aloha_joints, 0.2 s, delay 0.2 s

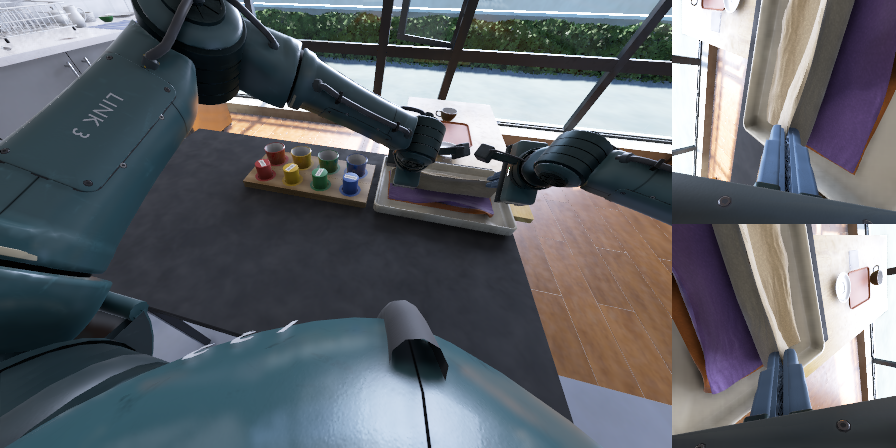R joints 83 51 -86 104 47 -64 -28, 600 -228 847, 70 1 -72, 72 0 70, 2. L joints 110 2 -122 84 65 -57 6, 600 -27 847, 70 -1 -72, -72 1 -70, 2. Torso joints 252. Base. Head 14 49. Camera 105 19 1177, 64 16 -75, 25 -97 0
[1.926, 0.035, -2.137, 1.471, 1.136, -0.989, 0.109, 0.02, 1.449, 0.889, -1.509, 1.819, 0.828, -1.125, -0.482, 0.02, 0.252, 0.000, 0.000, 0.000, 0.250, 0.850]

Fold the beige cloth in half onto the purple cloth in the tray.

[1.919, 0.037, -2.156, 1.577, 1.049, -1.026, 0.237, 0.01, 1.419, 0.942, -1.549, 1.927, 0.740, -1.119, -0.390, 0.00, 0.252, 0.000, 0.000, 0.000, 0.253, 0.849]
